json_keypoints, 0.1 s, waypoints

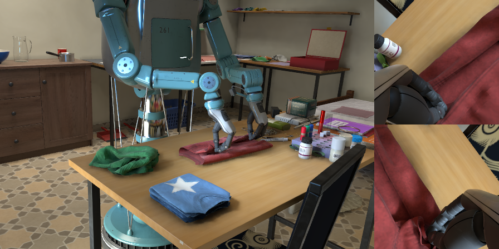R 471 -68 36, -32 -8 -94, 91 23 -33, 0, tips 15 49 120, 20 54 125, 4 55 125. L 441 151 26, -34 0 -94, -94 -1 34, 0, tips 15 -49 120, 20 -54 125, 5 -51 123. Base. Camera 1250 -905 440, -72 64 -28, 66 75 4
{"right": {"points": [510.1, -58.4, 149.0, 462.2, -70.7, 39.2, 480.5, -66.0, 32.6], "thumb": [14.7, 48.9, 120.3], "index": [20.3, 54.3, 124.6], "middle": [4.2, 55.2, 124.8]}, "left": {"points": [481.6, 151.1, 139.3, 431.6, 150.8, 29.7, 450.4, 150.9, 23.0], "thumb": [14.6, -49.2, 120.4], "index": [20.1, -54.3, 124.9], "middle": [4.6, -51.1, 123.0]}, "base": [0.0, 0.0, 0.000]}

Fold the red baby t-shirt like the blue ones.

{"right": {"points": [509.1, -59.4, 150.2, 463.4, -70.9, 39.4, 481.8, -66.1, 33.1], "thumb": [15.2, 37.4, 123.8], "index": [21.1, 56.4, 125.0], "middle": [3.8, 57.1, 124.8]}, "left": {"points": [480.7, 152.4, 140.5, 433.1, 151.4, 29.9, 452.0, 151.6, 23.5], "thumb": [16.6, -54.2, 118.4], "index": [20.1, -45.3, 120.9]}, "base": [0.1, -0.3, -0.001]}
